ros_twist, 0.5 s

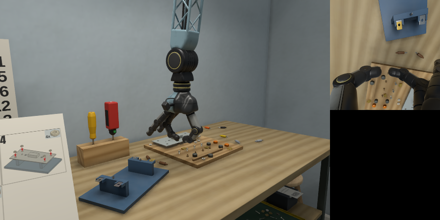R 604 -219 100, 3 -1 -100, 97 -24 3, 16, tips 0 -21 158, 30 125 157, 0 18 160, -30 125 157. Camera 297 537 349, 43 -89 -17, -90 -43 -2

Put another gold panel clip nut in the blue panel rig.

twist: {linear: {x: -0.139, y: -0.230, z: 0.000}, angular: {x: -0.06, y: -0.08, z: -1.04}}
gripper: {position: 0.016}
thumb: {thumb_x: 0.000, thumb_y: 0.000, thumb_z: 0.000}
index: {index_x: 0.000, index_y: 0.000, index_z: 0.000}
middle: {middle_x: 0.000, middle_y: 0.000, middle_z: 0.000}
ring: {ring_x: 0.000, ring_y: 0.000, ring_z: 0.000}
